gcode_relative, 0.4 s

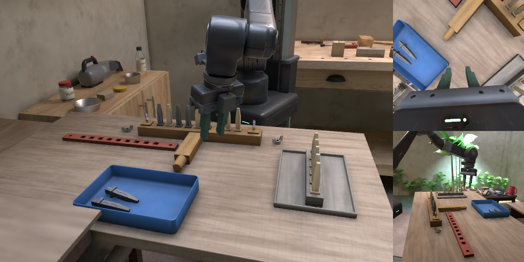R 611 250 145, -5 -20 -98, -95 30 -1, 34. Base. Camera 1161 692 469, -68 -61 -41, -65 76 -4

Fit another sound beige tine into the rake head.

G91 G1 X-82.4 Y63.5 Z-0.8 A4.7 B-1.4 C-18.8 S34.0
